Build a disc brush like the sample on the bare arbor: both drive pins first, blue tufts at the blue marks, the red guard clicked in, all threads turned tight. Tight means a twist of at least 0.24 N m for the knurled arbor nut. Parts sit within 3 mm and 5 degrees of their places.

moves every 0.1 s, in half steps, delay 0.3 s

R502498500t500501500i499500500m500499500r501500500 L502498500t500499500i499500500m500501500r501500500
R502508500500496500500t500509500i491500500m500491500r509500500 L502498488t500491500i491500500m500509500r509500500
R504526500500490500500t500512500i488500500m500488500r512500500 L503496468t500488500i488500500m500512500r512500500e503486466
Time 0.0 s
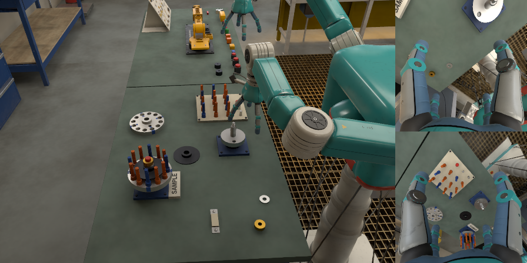C538 R540625572499600500506500400126t500427623i572500623m500572623r428500623e607586600 L542657471501600500494500600126t500573623i573500623m500427623r427500623e561619403

R504550498500484500500t500511500i489500500m500489500r511500500 L504496440t500489500i489500500m500511500r511500500e508478436
R506574498500476500500t500508499i490500499m500490499r510500499 L505496416t500492500i489500500m500511500r511500500e511490416
R506588498500470500500t500506500i489500500m500489500r511500500e499536524 L506496404t500494500i489500500m500511500r511500500e515506409
R506594498500470500500t500505500i489500500m500489500r511500500 L506496400500500500500t500495500i489500500m500511500r511500500
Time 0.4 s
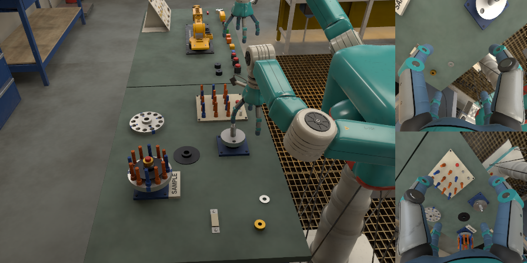C538 R541632572500600500513500401109t500439623i561500624m500561624r439500624e607588601 L543657463501600500494500600109t500561623i561500623m500439623r439500623e562616396

R506596498500470500500t500505500i488500500m500488500r512500500 L506498398t500495500i489500500m500511500r511500500
R508594498500468502500t500507500i489500500m500489500r511500500 L506498396t500494500i489500500m500511500r511500500
R508592498500468502500t500508500i489500500m500489500r511500500 L506496396t500492500i489500500m500511500r511500500
R506594498500470500500t500509500i488500500m500488500r512500500 L506496398t500491500i488500500m500512500r512500500
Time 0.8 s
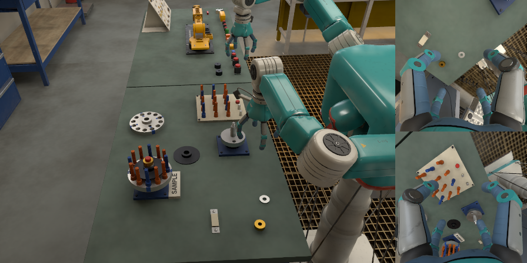C538 R541650572500600500532500405092t500445623i550500623m500550623r450500623e606594605 L544657445500600500494500600092t500555624i550500623m500450623r450500623e565617380

R506594498500470500500t500508500i488500500m500488500r512500500 L506498398t500491500i488500500m500512500r512500500
R506594498500470500500t500509500i487500500m500487500r513500500 L506498398t500491500i495500500m500505500r505500500
R506592498500470502500t500512500i487500500m500487500r513500500 L508498398t500488500i494500500m500506500r506500500
R506592498500470502500t500512500i487500500m500487500r513500500e474536503 L506498400t500488500
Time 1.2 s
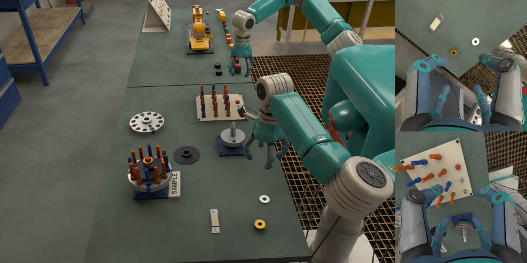C538 R543674571500600500556500417066t500456623i535500624m500535624r465500624e603600607 L545657419500600500494500600066t500544624i536500624m500464624r464500624e577619356

R506576500500478500500t500512500i494500500m500494500r506500500 L505498416t500492498i485500496m500515496r515500496
R504554500500488500500t500513499i494500499m500494499r506500499 L504496438t500496500i498500500m500502500r502500500
R502530500t500512499r504500499 L503498464t500498500i501500500m500499500r499500500
R502510500500498502500t500507497i485500494m500485494r515500494 L503498486500500502500
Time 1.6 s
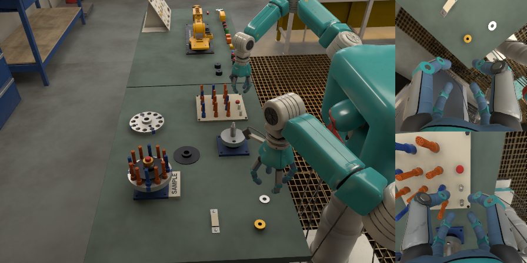C538 R544694571500600500573500431038t500470623i522500624m500522624r478500624e597607607 L546657398501600501494500600046t500531623i528500623m500472623r472500623e590620343

Rt500502500i498500500m500498500r502500500
R502496500500500500500t500505498i493500497m500493497r507500497
Rt500514494i483500490m500483490r517500490
Rt500500501i499500500m500499500r501500500
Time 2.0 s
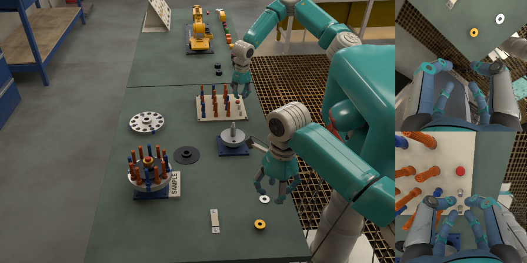C538 R544699571499600500574501433019t500481621i513500621m500513621r487500621e596608606 L546657393500600501494499600044t500529623i529500623m500471623r471500623e593620340

Rt500505498i492500496m500492496r508500496
R500494500t500493504i511500505m500510505r489500505 L502494500
Rt500496503
hold
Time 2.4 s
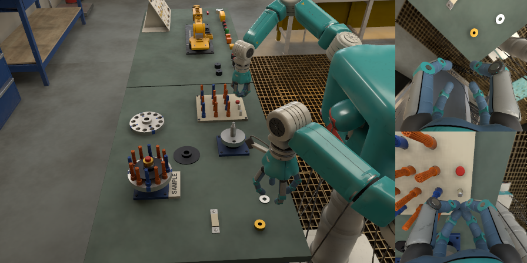C538 R544699571500600500574500433009t500486620i508500619m500509619r492500619e596608606 L546657393500600500494500600045t500529623i529500623m500471623r471500623e593620340

hold
R502518502
R500538502
R500548502
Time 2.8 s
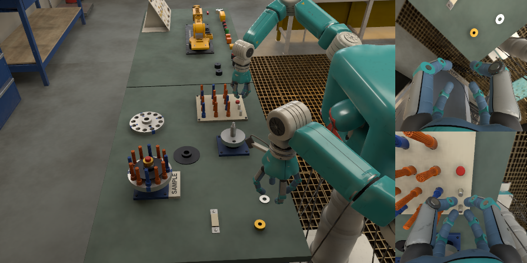C538 R544698571500600500574500433021t500482623i517500623m500517623r483500623e596608606 L546657393500600500494500600045t500529623i529500623m500471623r471500623e593619341

R500548500
R502540500
R502528500
R502514500
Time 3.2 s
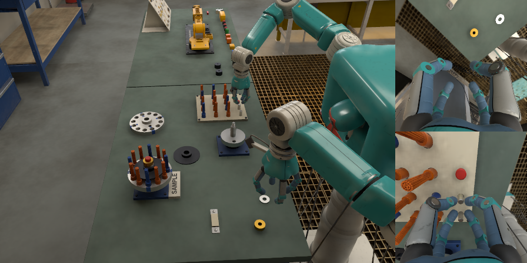C538 R543708571500600500574500433022t500482623i517500623m500517623r483500623e591612605 L546657393500600500494500600045t500529623i529500623m500471623r471500623e593619341

hold
hold
Rt500505500i497500501m500496500r503500501
Rt500506500i496500501m500495500r504500501
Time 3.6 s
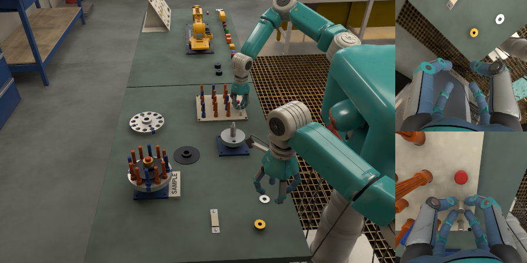C538 R543713571500600500574500433022t500482623i517500623m500517623r483500623e589613604 L546657393500600500494500600045t500529623i529500623m500471623r471500623e593619341

Rt500506500i495500500m500495500r505500500
Rt500506500i494500500m500494500r506500500
Rt500506500i494500500m500494500r506500500
Rt500503500i494500500m500496500r506500500
Rt500502499i497500499m500497499r503500499
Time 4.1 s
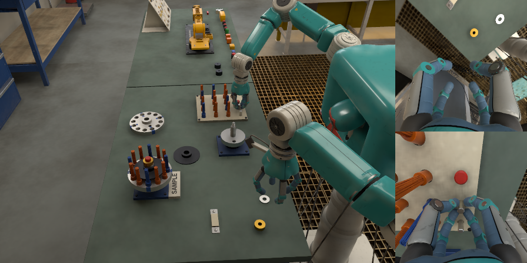C538 R543713571500600500574500433012t500488624i514500624m500514623r486500624e589613604 L546657393500600500494500600045t500529623i529500623m500471623r471500623e593619341

Rt500510494i488500493m500487492r513500492
Rt500517489i479500485m500477485r522500485
Rt500521486i473500480m500471479r528500479
R502494500
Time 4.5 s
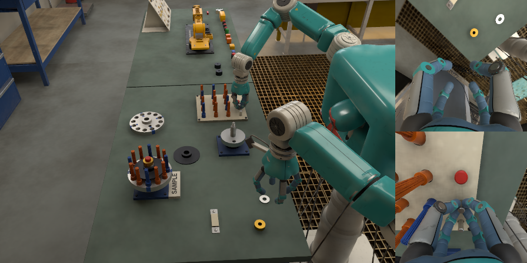C538 R543712571500600500574500433009t500490625i511500625m500512625r489500625e589613604 L546657393500600500494500600045t500529623i529500623m500471623r471500623e593619341

R502478500m500472480
R500456498
R497436480e512472498
R490426458e498470488
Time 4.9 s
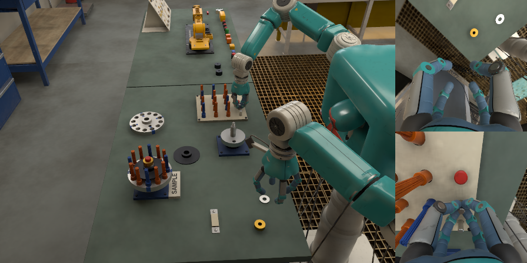C538 R543712571500600500574500433005t500491623i509500623m500510623r490500623e590613605 L546657393500600500494500600045t500529623i529500623m500471623r471500623e593619341

R483442431e475474473
R479468411e450484458
R478484403e438490448
R476492401e436492440
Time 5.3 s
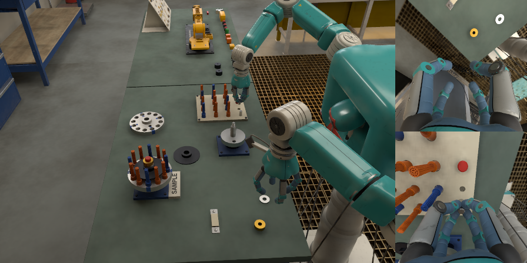C538 R542700567499600500574501433005t500491623i509500623m500510623r490500623e592608604 L546657393500600500494500600045t500529623i529500623m500471623r471500623e593620341

R478496399e438496436
R478496399498500502500e443500432
R478498401e447502428
R479500407
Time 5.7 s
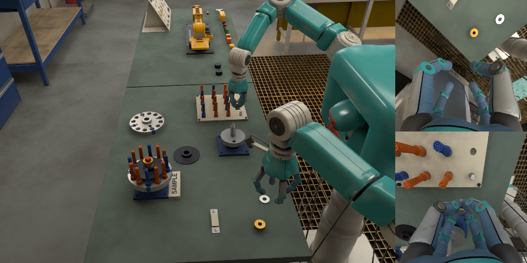C538 R537696543500600501574500433005t500491623i509500623m500510623r490500623e575605589 L546657393500600500494500600045t500529623i529500623m500471623r471500623e593620341

R485508429
R492512456
R497508480
hold
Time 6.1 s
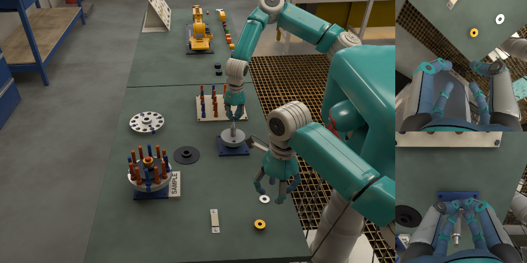C538 R532696522499600500574500433005t500491623i509500623m500510623r490500623e565607574 L546657393500600500494500600045t500529623i529500623m500471623r471500623e593620341

hold
hold
hold
R502498500
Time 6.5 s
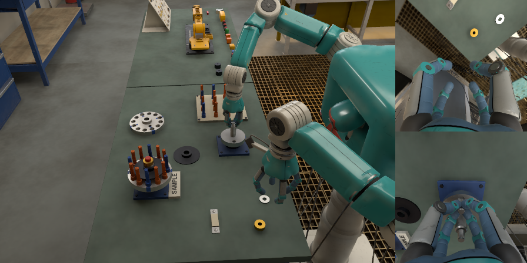C538 R531698518499600500574500433005t500491623i509500623m500510623r490500623e564608571 L546657393500600500494500600045t500529623i529500623m500471623r471500623e593620341

R502502500498500498500
R500506502498500496500
R500506502
R502506500
R502506500
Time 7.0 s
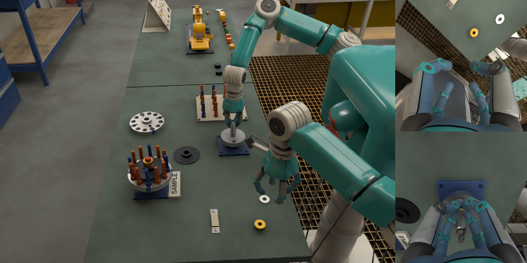C538 R531699518500600499574499433005t500491623i509500623m500510623r490500623e564608572 L546657393500600500494500600045t500529623i529500623m500471623r471500623e593620341

R502506500
R502506500
R502504500t500515491i480500487m500478486r521500487
R502504500t500505497i493500496m500492496r508500496
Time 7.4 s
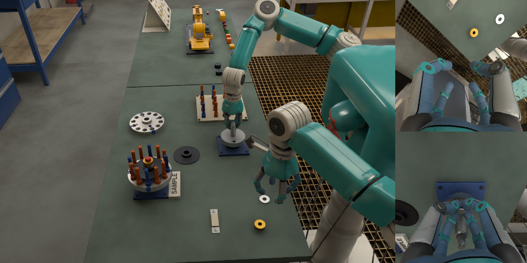C538 R531701518501600499574498433005t500491623i509500623m500510623r490500623e563610572 L546657393500600500494500600045t500529623i529500623m500471623r471500623e593620341

R502506500t500499500i501500500m500501500r499500500
Rt500498500i502500500m500502500r498500500
Rt500497500i503500500m500503500r497500500
Rt500496500i504500500m500504500r496500500
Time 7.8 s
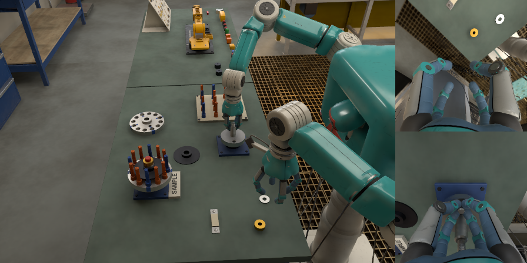C538 R531703518501600499574498433007t500490624i510500623m500511624r489500624e563611571 L546657393500600500494500600045t500529623i529500623m500471623r471500623e593620341

Rt500495499i505500499m500505499r495500499
Ri503500500m500503500r497500500
Ri502500500m500501500
R502486500
R500468500
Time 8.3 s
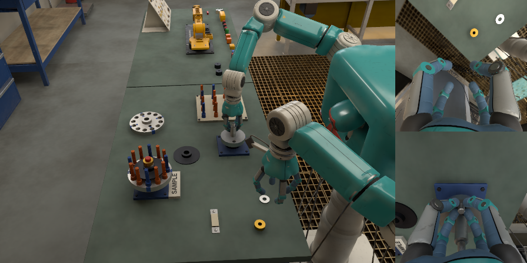C538 R531703518501600499574498433016t500486624i514500623m500515624r485500623e562611571 L546657393500600500494500600045t500529623i529500623m500471623r471500623e593620341

R504458508498492500500t500499500i502500500m500501499r499500499
R507462520498478500500
R511474528500468500500m500501500r499500500
R513486533500464500500
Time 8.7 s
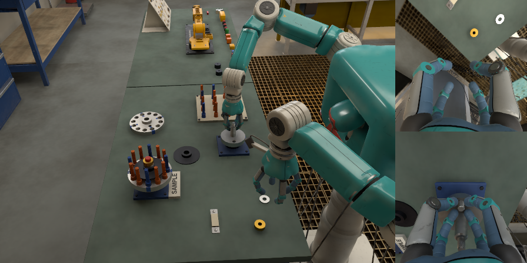C538 R531699518501600499575498434019t500484623i516500623m500516624r483500624e564608573 L546657393500600500494500600045t500529623i529500623m500471623r471500623e593620341

R511496532500464502500
R513502533500466502500
R513502533500466500500
R513504531500464500500e513502521
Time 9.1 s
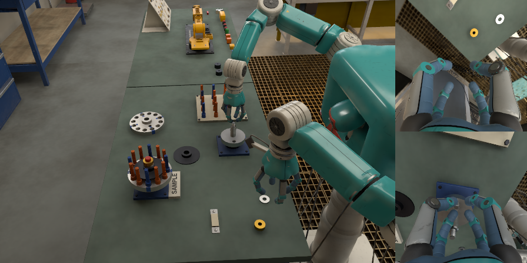C538 R533695525501600498588498453021t500483623i518500623m500518623r482500623e568607580 L546657393500600500494500600045t500529623i529500623m500471623r471500623e593620341

R511506530500464502500e513500519
R513506533500464502500
R513506535500464500500
R513506533500464500500
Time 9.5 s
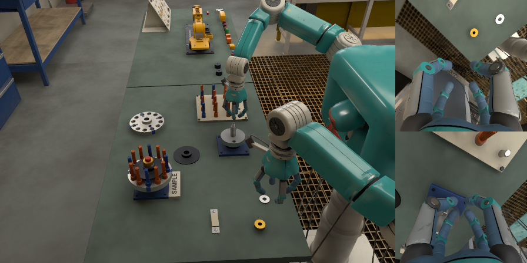C538 R535696531501600498597499475021t500483623i518500623m500518623r482500623e571608584 L546657393500600500494500600045t500529623i529500623m500471623r471500623e593620341

R513506531502464500500
R511506530502466500500
R511506532500466500500
R513506533500464500500
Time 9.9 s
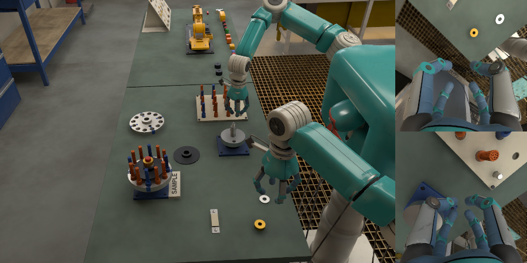C538 R537698538501600499600499503021t500483623i518500623m500518623r482500623e575609590 L546657393500600500494500600045t500529623i529500623m500471623r471500623e593620341

R513506533500464502500
R513508533500464502500
R513508533500464500500
R513508533500464500500
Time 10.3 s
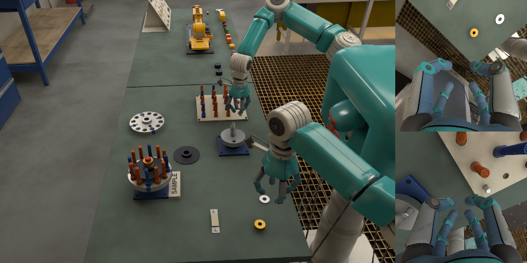C538 R540700545501600499595500530021t500483623i518500623m500518623r482500623e579610595 L546657393500600500494500600045t500529623i529500623m500471623r471500623e593620341

R511510530500466500500
R511514530500466500500e514500511
R511514528500470500500e512500508
R509514520500478500500e508508508
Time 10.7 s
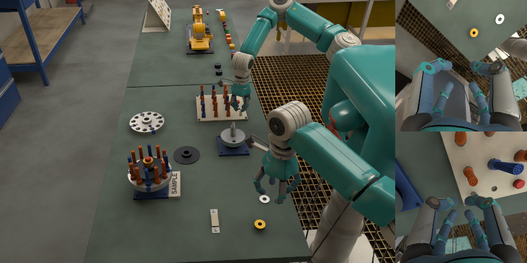C538 R542703553500600499581500558021t500483623i518500623m500518623r482500623e584612600 L546657393500600500494500600045t500529623i529500623m500471623r471500623e593620341

R506512512500486500500
hold
hold
R502498500
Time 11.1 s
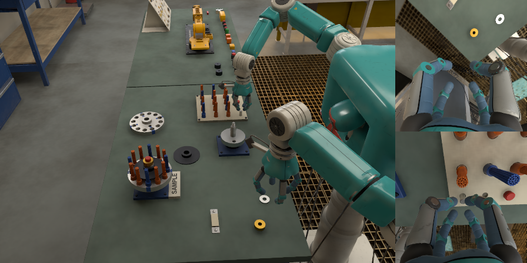C538 R544706558500600499568500573021t500483623i518500623m500518623r482500623e586613602 L546657393500600500494500600045t500529623i529500623m500471623r471500623e593619341

hold
hold
R502508498
R502520498500500502500
R500524500
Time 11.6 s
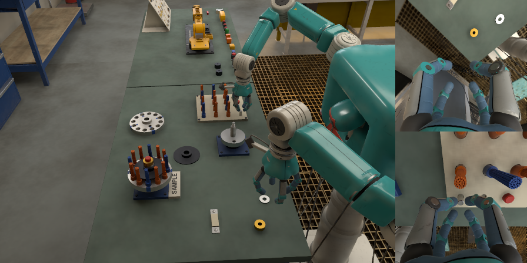C538 R544707559500600499567500574021t500483623i518500623m500518623r482500623e586613602 L546657393500600500494500600045t500529623i529500623m500471623r471500623e593619341

R500522500
R502512500
hold
hold
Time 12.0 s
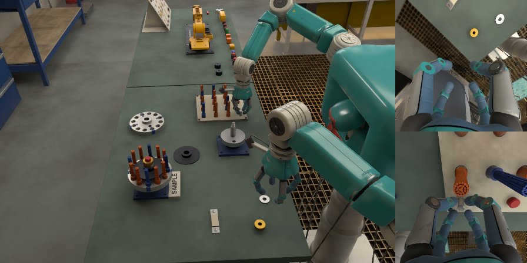C538 R544711558499600499567501574021t500483623i518500623m500518623r482500623e585615602 L546657393500600500494500600045t500529623i529500623m500471623r471500623e593619341

Rt500503501i496500500m500495500r505500500
Rt500504501i495500500r506500500
Rt500505500i495500500m500494500r506500500
Rt500506500i495500500m500494500r506500500
Rt500506500i495500500m500494500r506500500
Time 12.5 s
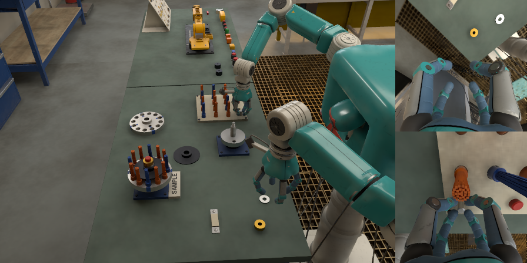C538 R544713558499600499567501574018t500484623i516500623m500516624r484500624e584616601 L546657393500600500494500600045t500529623i529500623m500471623r471500623e593619341

Rt500504500i495500500m500494500r506500500
Rt500504497i494500497m500493496r507500496
Rt500512493i484500490m500483489r517500489
Rt500518488i476500482m500474481r526500481
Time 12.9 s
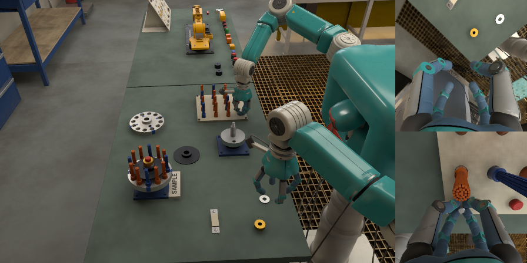C538 R544712558499600499567501574008t500489625i512500624m500511625r489500625e584616601 L546657393500600500494500600045t500529623i529500623m500471623r471500623e593619341

Rt500519487i474500481m500473479r527500479
R500494498m500473480r527500480
R500478498
R498458492
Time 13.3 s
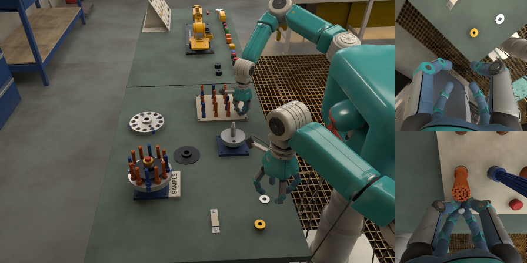C538 R544713558499600499567501574006t500490623i510500623m500509623r491500623e584616601 L546657393500600500494500600045t500529623i529500623m500471623r471500623e593619341

R493442468
R490434442
R485438423e466470459
R481446413
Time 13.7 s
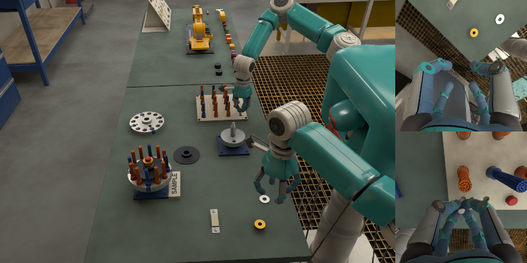C538 R543705555499600499567501574005t500490623i510500623m500509623r491500623e585613601 L546657393500600500494500600045t500529623i529500623m500471623r471500623e593619341

R481450411
R481450411
R481452409
R481452409
